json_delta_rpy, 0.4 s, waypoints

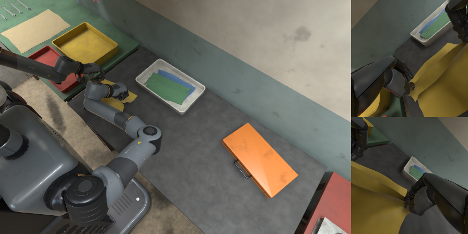R 461 199 76, 4 -1 -100, 100 1 4, 0, tips 17 33 123, 23 46 123, 6 42 122, -14 43 57. L 449 388 74, 1 0 -100, -100 -1 -1, 9, tips 18 -38 121, 25 -64 124, 6 -63 123, -13 -42 61. Base. Camera 194 -430 977, 36 32 -88, 67 -74 0

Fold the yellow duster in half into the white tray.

{"right": {"position": {"x": -0.2, "y": -0.2, "z": 0.2}, "thumb": {"thumb_x": 3.5, "thumb_y": 30.1, "thumb_z": -12.9}, "index": {"index_x": -1.1, "index_y": -14.9, "index_z": -7.3}, "middle": {"middle_x": 0.0, "middle_y": -9.1, "middle_z": -6.3}, "ring": {"ring_x": 0.2, "ring_y": -0.7, "ring_z": 0.6}}, "left": {"position": {"x": -3.1, "y": -0.7, "z": 4.2}, "grip": 0.48, "thumb": {"thumb_x": -1.1, "thumb_y": 23.8, "thumb_z": 2.3}, "index": {"index_x": 1.3, "index_y": -14.2, "index_z": 0.7}, "middle": {"middle_x": 0.0, "middle_y": -15.4, "middle_z": 1.3}, "ring": {"ring_x": -0.1, "ring_y": 1.9, "ring_z": 5.5}}}
